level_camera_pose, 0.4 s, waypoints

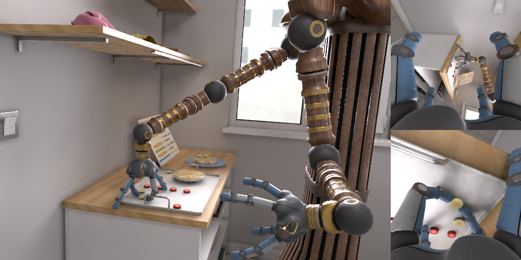R -198 508 1284, 2 100 2, -78 0 62, 29, tips 0 -24 162, 139 0 163, 0 25 162, -136 0 165. L 152 369 842, -83 25 49, -51 -67 -53, 195, tips 0 110 179, 110 0 179, 0 -110 179, -110 0 179. Base. Camera 512, 1 16 99, 100 -5 0
R451627571502600502422500562029t500500500i500500500m500500500r500500500 L538592460417525549449433447195t500500500i500500500m500500500r500500500 B500500500

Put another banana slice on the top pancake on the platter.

R451625571502600502422500562026t500501499i496500503m500498499r502500502 L538592460416525549449432447195
